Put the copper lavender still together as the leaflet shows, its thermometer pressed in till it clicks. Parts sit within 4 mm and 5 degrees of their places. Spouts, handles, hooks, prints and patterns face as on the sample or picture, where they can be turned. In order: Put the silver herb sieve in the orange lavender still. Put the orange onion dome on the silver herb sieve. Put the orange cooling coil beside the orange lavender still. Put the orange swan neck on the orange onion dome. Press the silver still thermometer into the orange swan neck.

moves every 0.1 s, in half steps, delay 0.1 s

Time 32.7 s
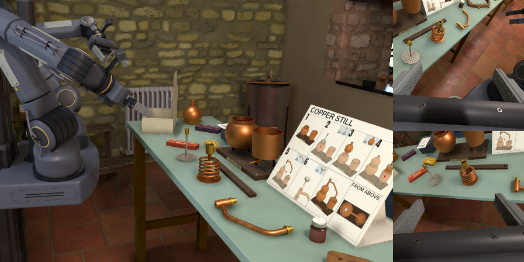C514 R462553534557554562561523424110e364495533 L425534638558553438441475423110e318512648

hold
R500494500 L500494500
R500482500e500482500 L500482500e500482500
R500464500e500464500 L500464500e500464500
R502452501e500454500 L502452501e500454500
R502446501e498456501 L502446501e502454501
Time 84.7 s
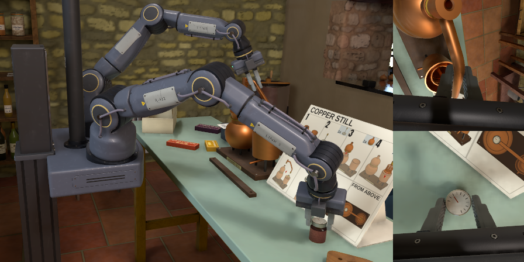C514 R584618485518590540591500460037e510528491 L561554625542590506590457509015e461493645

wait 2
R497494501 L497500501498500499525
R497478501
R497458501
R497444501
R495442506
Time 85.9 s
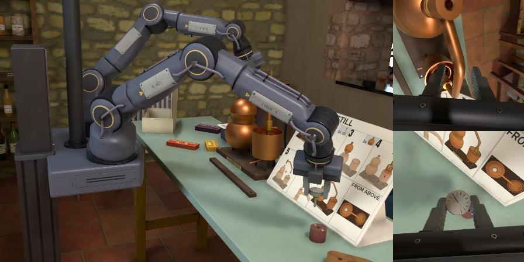C514 R581596497518590540591500459037e503507499 L561554625543590505590457509040e460493645

R474446592 L475456501500498500540
R472446595 L460442519500496500540
R472446595 L449444542500492500540
R471446597 L442458570500484500540
R472448595 L442474590500478500540
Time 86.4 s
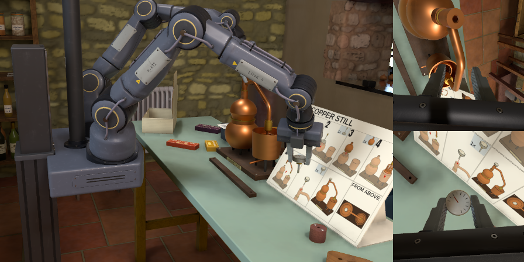C514 R574582521518590540591500459037e493492508 L552542631542590507589457513051e450486649

R473450594 L444486599500476500540
R472452595 L443490601500476500538
R471450597 L444492604499474502500
R473452594 L445494602499474502500
R474452596 L444496604500474500500
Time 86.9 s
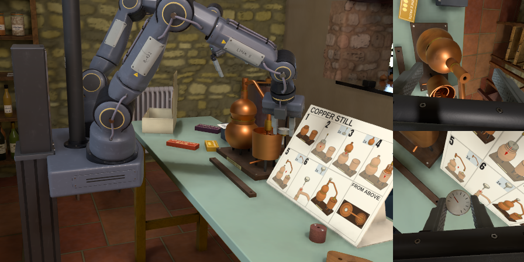C514 R567570546518590540591500459037e485484515 L538539657539591516584458533110e435481657

R472452595 L445496602500476500500
R472452595 L447496601502476501500
R473452594 L447498601502476501500
R475454594e495492520 L449498598500476500500
R474454596 L450498591500480500500
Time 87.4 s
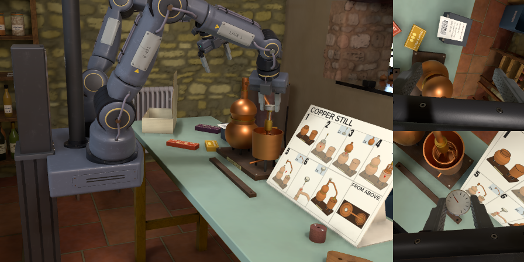C514 R561558571518590540591500459037e481480521 L524539684535590524575457551110e425479661

R474454596 L461498572500486500500
R472454595 L471498551
R474454596 L485498526
R475456594 L494498508
R475456599
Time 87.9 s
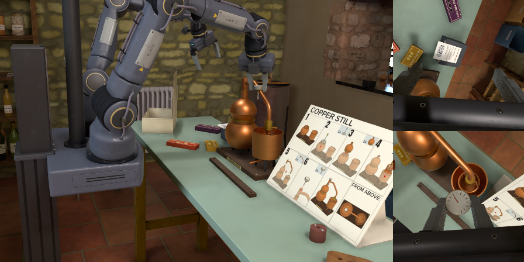C514 R554546597518590540591500459037e481479530 L517538698533591527570458557110e422479663

R475456599
R475458599
R477462595
R479466594
R483472592
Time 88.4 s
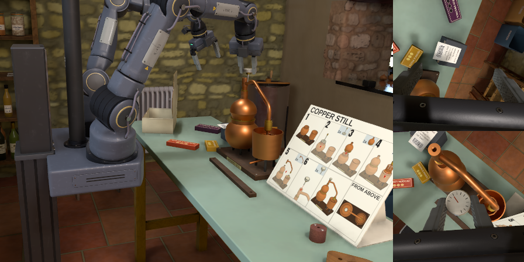C514 R549535623518590540591500460037e483481546 L517538698533591527570458557110e422479663

R490486573
R496498551
R500502524
hold
hold
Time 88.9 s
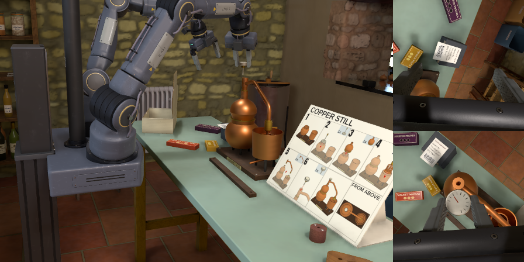C514 R547534638518590540591500460037e485484555 L517539699533591527570458557110e422479663

hold
hold
L499498497
R500498496 L500500496
L501500494
hold
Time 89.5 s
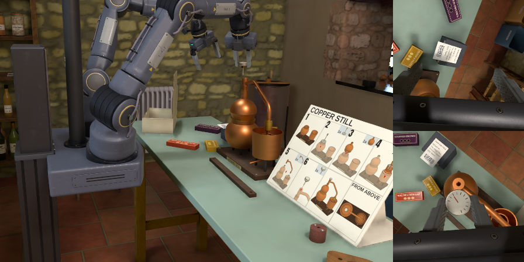C514 R547534637518590540591500460037e485484555 L517539698533591527570458557110e422479663

hold
hold
R506500516
R515504534500498500500
R517508539
R512510530
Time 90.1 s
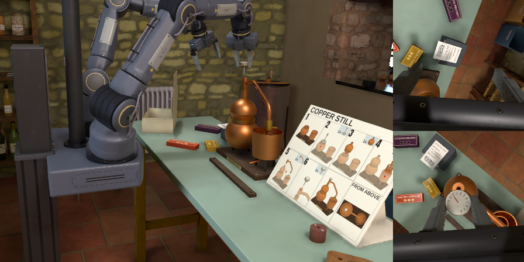C514 R550534642517590540592500460037e488488561 L517539698533591527570458557110e422479663

R506514516501500498500
R500520504
R499524497
R500524496
R499524497
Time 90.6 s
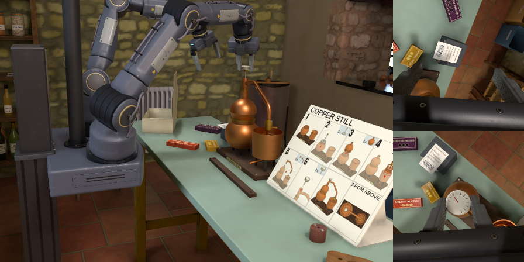C514 R551540646518590540592500460037e489489563 L517539698533591527570458557110e422479663

R497522496
R499520497
R498522499
R498524499
R500524500e512508499
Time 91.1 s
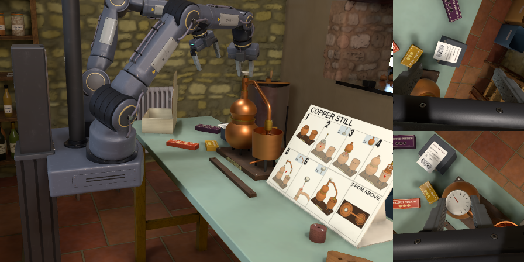C514 R551544646518590541592500460037e489489562 L517539698533591527570458557110e422479663

hold
hold
hold
hold
R499512497
R497502496497500501526
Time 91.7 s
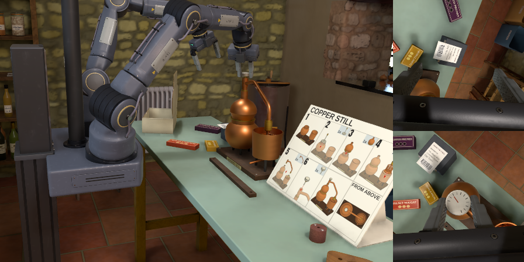C514 R551544646518589541592500460037e490490562 L517539698533591527570458557110e422479663

R497500496
hold
R497498496
hold
hold
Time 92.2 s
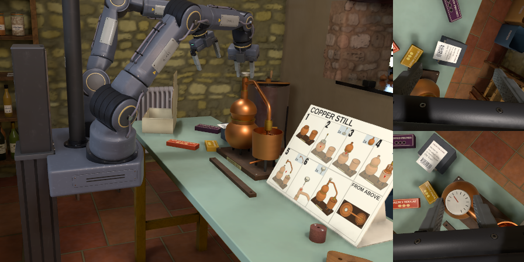C514 R551544646518590540592500460059e490490562 L517539698533591527570458557110e422479663

R497496496
R496478494
R491458487500500500540
R473446474500500500540
R452448461500500500540
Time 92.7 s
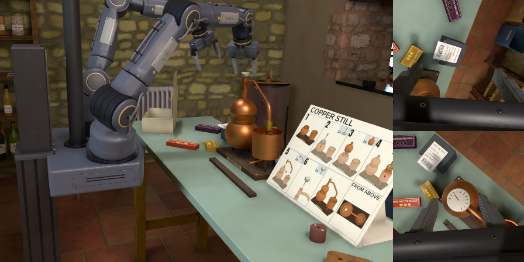C514 R550539644518590540592500460063e487487559 L517539698533591527570458557110e422479663

R436460454500500500540
R428472452500500500540
R441484461500502500531
R458488471
R476494484499500502500
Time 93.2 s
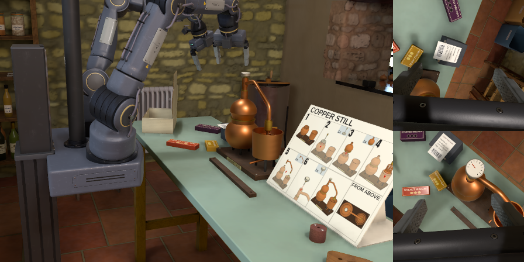C514 R535531634519590540591499459106e476478546 L517539698533591527570458557110e422479663

hold
hold
R499500497
hold
hold
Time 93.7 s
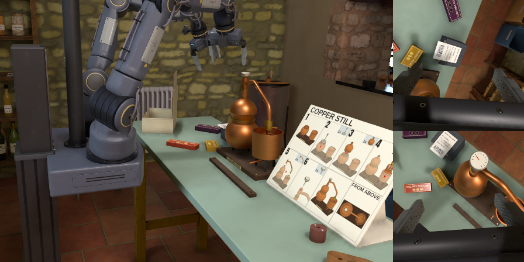C514 R533531633518590540592500460110e476478546 L517539698533591527570458557110e422479663

hold
hold
hold
hold
hold
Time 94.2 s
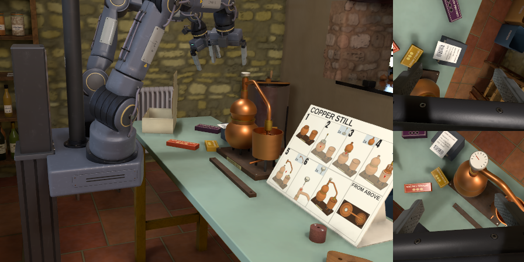C514 R533531632518590540592500460110e476478546 L517539698533591527570458557110e422479663

hold
hold
hold
hold
hold
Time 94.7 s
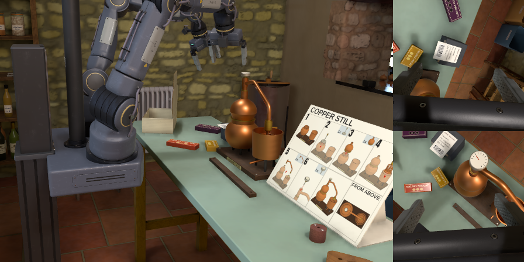C514 R533531632518590540592500460110e476478546 L517539698533591527570458557110e422479663

done
